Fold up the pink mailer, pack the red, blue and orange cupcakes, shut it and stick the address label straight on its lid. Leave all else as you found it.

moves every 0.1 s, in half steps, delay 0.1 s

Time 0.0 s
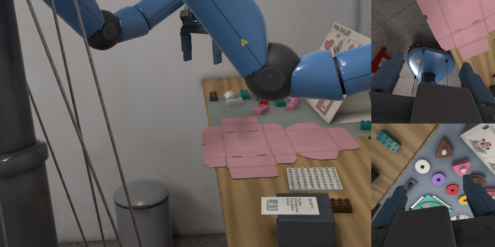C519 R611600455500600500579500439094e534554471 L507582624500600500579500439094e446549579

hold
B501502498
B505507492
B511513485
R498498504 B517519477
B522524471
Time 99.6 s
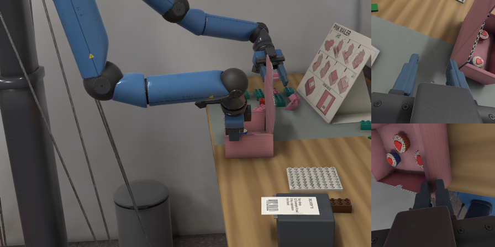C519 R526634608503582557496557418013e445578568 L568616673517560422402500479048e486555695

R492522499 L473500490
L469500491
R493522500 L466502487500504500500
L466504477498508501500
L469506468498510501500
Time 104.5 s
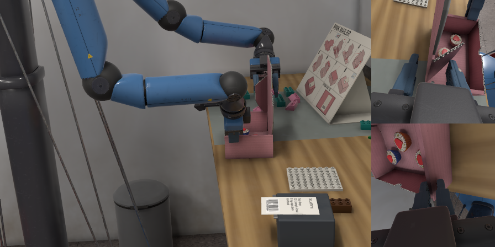C519 R526635608504581559496559420014e445578568 L556618651493561421401502510048e486557685

hold
L502502499
hold
L496508501500492503500
L487514507499480506500
L485510533499472506500
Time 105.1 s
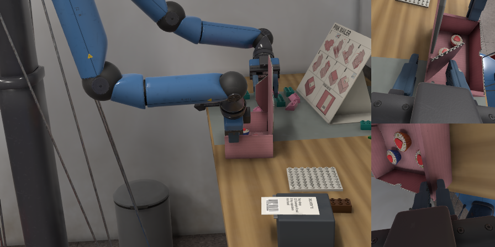C519 R526635608504580559496559420014e445578568 L555619652496560420400501506048e485558685

R494518499 L487498564502470506464
R496500498 L475496568504466519500
R500478497494498499534 L459502549508462539500
R512458489497486482500 L449506532511462549500
R516452474499470464500 L445506523510464552500
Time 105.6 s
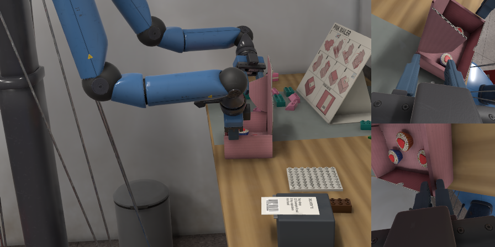C519 R527631607504581558499558419012e444578568 L548619666508565425406480473035e468569687

R517464465500460453500 L448508513510462552500
R520474463502456449500 L455512503510460552500
R522480462503456446500 L464514491511458549500
R523480464502456444500 L473516483511456546500
R523480464502456444500 L476516478513456545500
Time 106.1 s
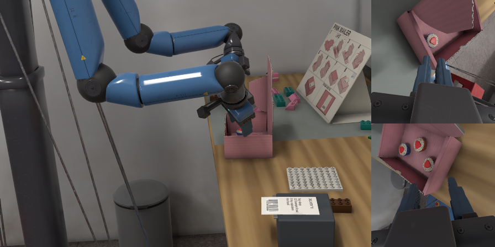C519 R532623597518575563554546430048e442578566 L535622667502575434442447438012e458573684

R522480462503456446500 L477518475513454545500
R525482462501456447500 L480520475512456541500
R531482465501458447500 L482524479510462535500
R554484476501466457500 L488532487506474523500
R579490487500478473500 L494538495503488510500
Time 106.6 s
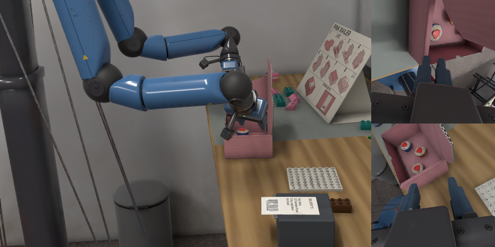C519 R540617587525563574592509461048e446577563 L530628661497582442492442419012e453575680

R593496499499488486500 L499528498
R592498507
R575498508
R552500504 L499500498500500500500
R528500502
